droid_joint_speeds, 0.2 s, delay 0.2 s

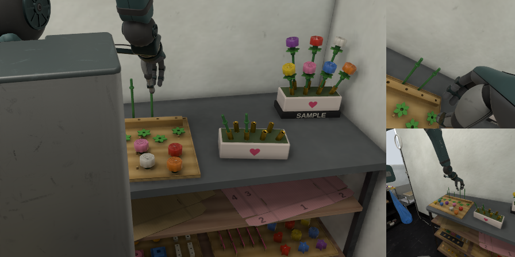R joints 28 55 107 -24 1, 575 -261 203, 8 -4 -100, 87 -48 9, 24, tips 15 27 125, 24 67 125, 6 67 125. Torso joints 936. Base. Camera -433 -96 669, 83 -23 -51, -26 -97 2

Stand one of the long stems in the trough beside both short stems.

[-0.40, 0.04, -0.24, 0.31, -0.01, 0.75, 0.000, 0.000, 0.000, 0.000, 0.000, 0.000, 0.000, 0.000, 0.000, 0.000, 0.000, 0.000, 0.00]
